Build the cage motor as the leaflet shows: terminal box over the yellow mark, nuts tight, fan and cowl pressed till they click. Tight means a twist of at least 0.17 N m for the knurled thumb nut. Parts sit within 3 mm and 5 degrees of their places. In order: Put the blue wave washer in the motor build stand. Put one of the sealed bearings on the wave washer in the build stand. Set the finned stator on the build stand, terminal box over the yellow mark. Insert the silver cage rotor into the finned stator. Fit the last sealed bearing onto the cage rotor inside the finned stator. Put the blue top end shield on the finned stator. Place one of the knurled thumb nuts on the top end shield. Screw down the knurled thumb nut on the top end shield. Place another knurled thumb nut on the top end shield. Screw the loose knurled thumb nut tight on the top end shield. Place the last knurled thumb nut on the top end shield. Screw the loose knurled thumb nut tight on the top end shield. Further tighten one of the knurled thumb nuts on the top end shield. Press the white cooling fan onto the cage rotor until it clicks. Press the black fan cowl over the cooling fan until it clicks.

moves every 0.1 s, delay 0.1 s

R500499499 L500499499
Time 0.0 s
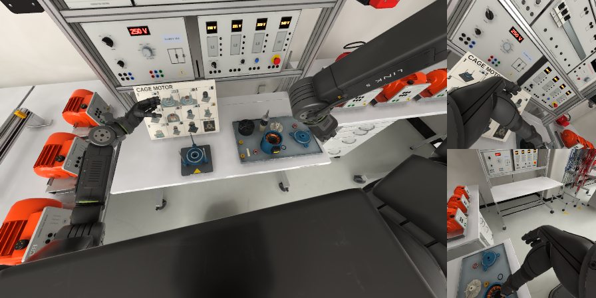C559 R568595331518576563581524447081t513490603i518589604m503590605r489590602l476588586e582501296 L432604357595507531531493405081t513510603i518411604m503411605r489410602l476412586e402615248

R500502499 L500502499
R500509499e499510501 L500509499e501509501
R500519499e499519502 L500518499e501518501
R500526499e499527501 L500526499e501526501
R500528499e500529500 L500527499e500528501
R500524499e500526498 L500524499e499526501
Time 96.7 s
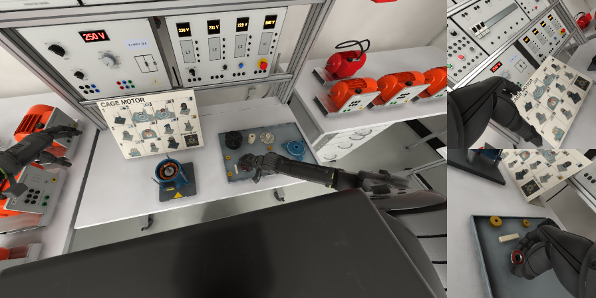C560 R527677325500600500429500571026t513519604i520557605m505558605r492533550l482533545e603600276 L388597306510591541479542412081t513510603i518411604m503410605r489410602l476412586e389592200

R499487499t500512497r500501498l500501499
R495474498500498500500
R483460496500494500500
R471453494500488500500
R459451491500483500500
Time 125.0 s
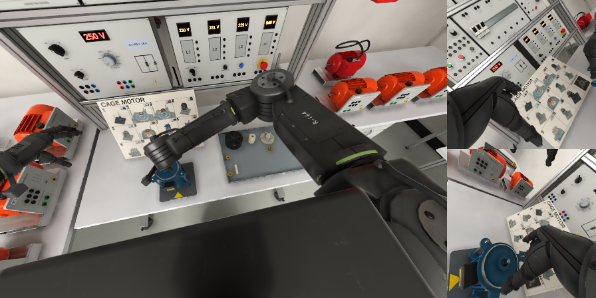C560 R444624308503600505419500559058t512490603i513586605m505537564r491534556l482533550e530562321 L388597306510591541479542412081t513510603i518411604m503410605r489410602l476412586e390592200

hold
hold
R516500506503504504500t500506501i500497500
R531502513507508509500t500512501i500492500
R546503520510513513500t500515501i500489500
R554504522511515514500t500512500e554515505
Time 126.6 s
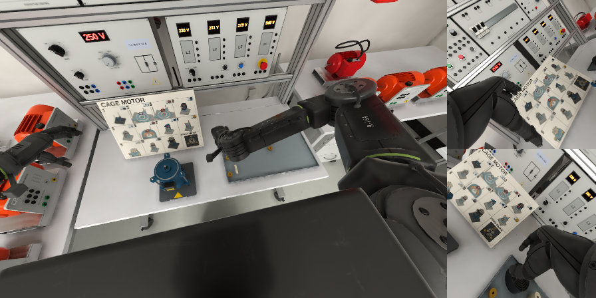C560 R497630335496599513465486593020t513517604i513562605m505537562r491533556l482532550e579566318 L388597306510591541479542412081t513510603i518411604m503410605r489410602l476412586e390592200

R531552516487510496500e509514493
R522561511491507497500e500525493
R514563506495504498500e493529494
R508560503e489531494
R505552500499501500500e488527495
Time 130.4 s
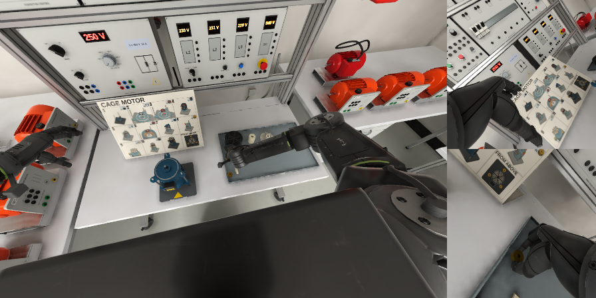C560 R507676339500600500474500597010t513524604i513556605m505537556r492534551l482533545e573587312 L388597306510591541479542412081t513510603i518411604m503410605r489410602l476412586e390592200

Rm500500498r500500498l500501498
hold
R501492499
R501479499t500507499m500501499r500501499l500501499
R501462499
R500446499e516470509
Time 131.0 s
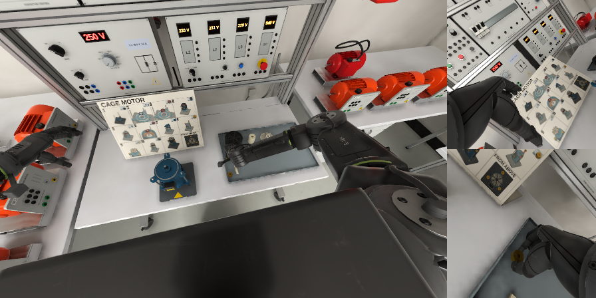C560 R507671339500600500474500597011t513523604i513556605m505538553r492534548l482534543e575584313 L388597306510591541479542412081t513510603i518411604m503410605r489410602l476412586e390592200

R501436499e517463510
R501430499t501508498m500500499r500501499l500501500e517460509
R500428499500499500500e516459507
R499427499e513459506
R494428497500496500500e509459506
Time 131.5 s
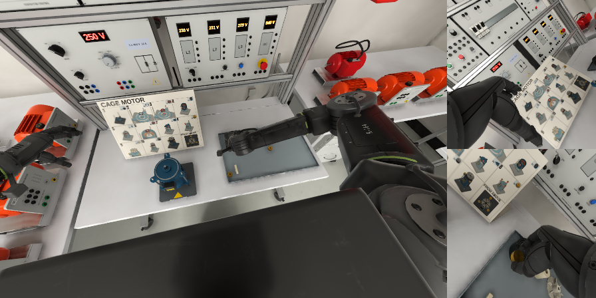C560 R506644339500600501474499597011t512524604i513556605m505538552r492535547l482535543e582569316 L388597306510591541479542412081t513510603i518411604m503410605r489410602l476412586e390592200

R487430495499493500500
R477435493499488500500
R467442491500483500500
R459452489500479500500
R454463488500476500500e473476512
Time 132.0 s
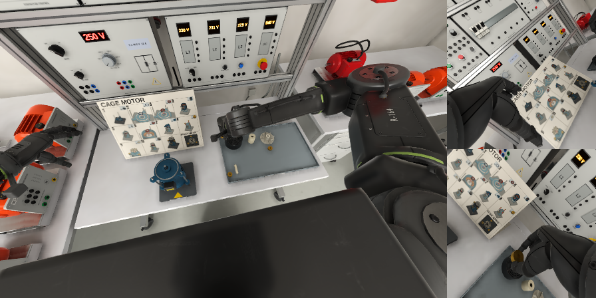C560 R497619337500600501458499591011t512524604i513556605m505538552r492535547l482535543e580555319 L388597306510591541479542412081t513510603i518411604m503410605r489410602l476412586e389592200

R452474488500475500500e469480512
R452482488500475500500
R452489488500475500500
R453494488500475500500
R453498488500475501500
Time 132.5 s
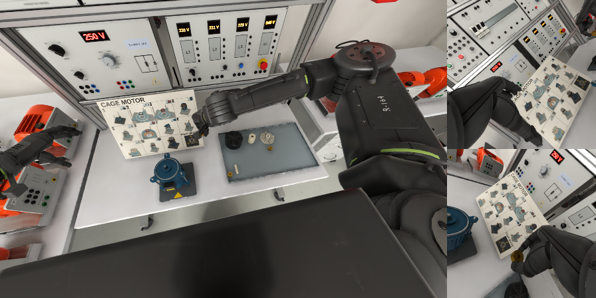C560 R477612332501600500430500571011t512524604i513556605m505538552r492535547l482535543e567549324 L388597306510591541479542412081t513510603i518411604m503410605r489410602l476412586e390592200

R452500488500475501500e463498505
R452503488500475501500e460500504
R452505488500475501500e459501503
R452509488500476501500e459503502
R452514488500476501500e457506499
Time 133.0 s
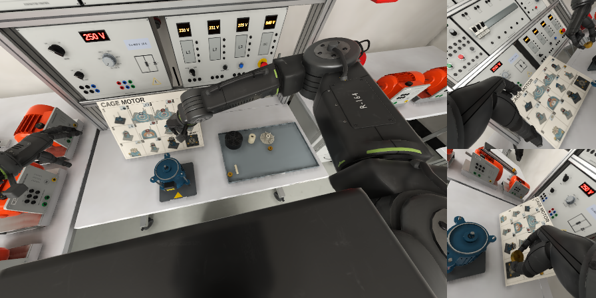C560 R458613328501600500410501543011t512524604i513556605m505538552r492535547l482535543e551549325 L388597306510591541479542412081t513510603i518411604m503410605r489410602l476412586e390592200

R455522488500477501500e457511497
R459530489500478501500 Le499500501
R467534492500483501500
R478535495500488502500
R489530496
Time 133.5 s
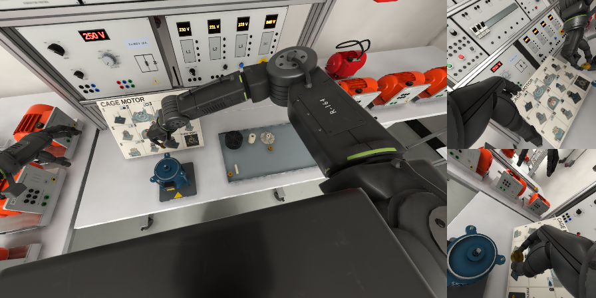C560 R442624324501600500401501516011t512524604i513556605m505538552r492535547l482535543e535554323 L388597306510591541479542412081t513510603i518411604m503410605r489410602l476412586e390592200

R496520498
hold
R501503499501500500500
hold
hold
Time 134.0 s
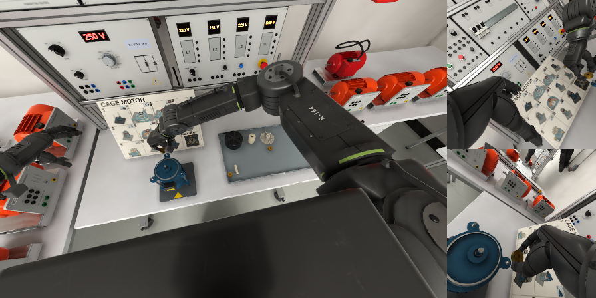C560 R440629324500600500401500514011t512524604i513556605m505538552r492535547l482535543e534559323 L388597306510591541479542412081t513510603i518411604m503410605r489410602l476412586e390592200

hold
R502501499
R503503499
R503505499
R503506499
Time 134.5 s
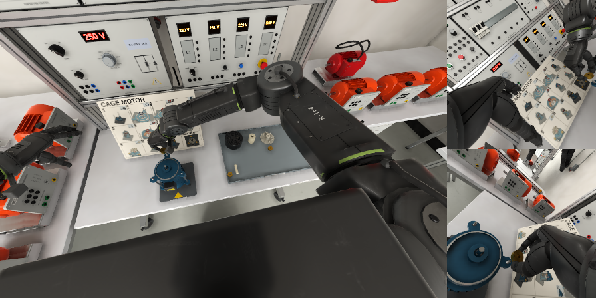C560 R441630324500600500401500514011t512524604i513556605m505538552r492535547l482535543e534559323 L388597306510591541479542412081t513510603i518411604m503410605r489410602l476412586e390592200

R502506499
R502506499
R502506499
R501506499
R501506500
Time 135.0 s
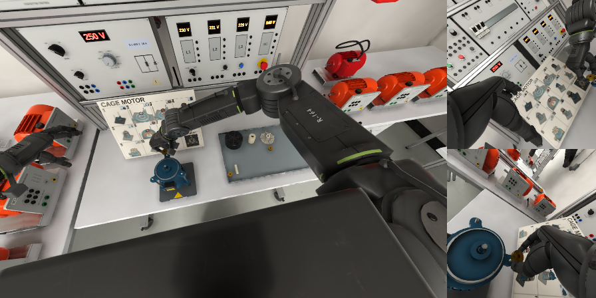C560 R441633324500600500401500514011t512524604i513556605m505538552r492535547l482535543e534561322 L388597306510591541479542412081t513510603i518411604m503410605r489410602l476412586e390592200

R501506499
R501507499
R501507499
R502507499
R502506499
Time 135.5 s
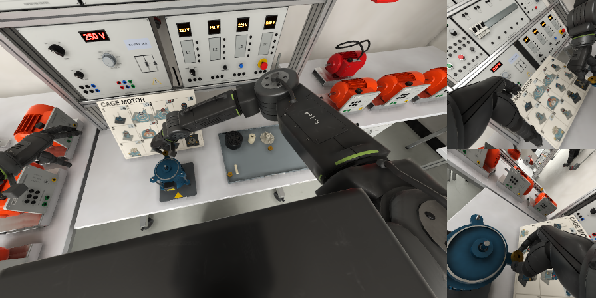C560 R441636324500600500401500514011t512523604i513555605m505538552r492535547l482535543e533563322 L388597306510591541479542412081t513510603i518411604m503410605r489410602l476412586e390592200

hold
R501499499
hold
hold
hold
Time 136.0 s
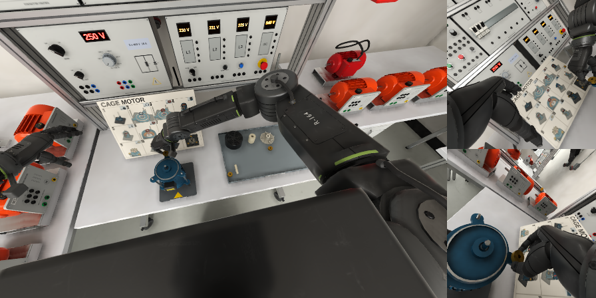C560 R441636324500600500401500514011t512523604i513555605m505538552r492535547l482535543e533563322 L388597306510591541479542412081t513510603i518411604m503410605r489410602l476412586e390592200

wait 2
Rt501510498i501490498
Rt500502499i500498499m500500501r500500501l500500501
Rt500495500i500505500m500500502r500499502
Rt498496500i503505500m500500503l500499502
Rt493498500i508502500r500500502
Rt488503500i512497500m500500502r500500502
Rt486507500i512493500l501500501
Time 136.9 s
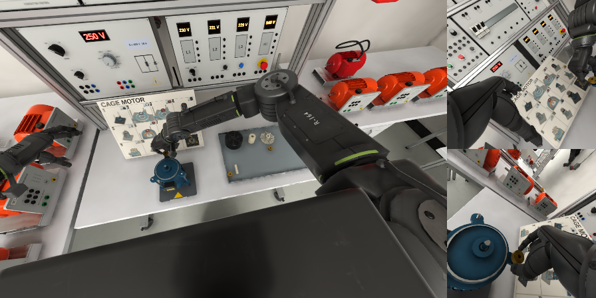C560 R441636324500600500401500514016t508520604i518559605m505538555r492535550l482534545e533563322 L388597306510591541479542412081t513510603i518411604m503410605r489410602l476412586e390592200

Rt491508500i507493500
Rt500509500i501492499m500500501r500500501l500500501
Rt507511499i495490498l500500501
Rt509510499i493489497
Rt509505500i495493498m500500501r500500501
